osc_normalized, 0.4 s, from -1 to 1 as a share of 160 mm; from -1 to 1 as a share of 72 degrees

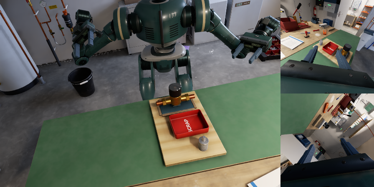R 381 -342 360, 94 14 -32, 6 84 54, 85. L 418 322 262, 67 -68 -29, -73 -68 -6, 61. Base. Camera 1154 -6 777, -73 -12 -67, -4 99 -14

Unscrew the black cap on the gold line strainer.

[0.299, 0.377, -0.224, 0.144, 0.137, -0.048, -0.55, 0.069, -0.024, -0.116, 0.171, 0.112, 0.030, -0.09, 0.000, 0.000, 0.000]
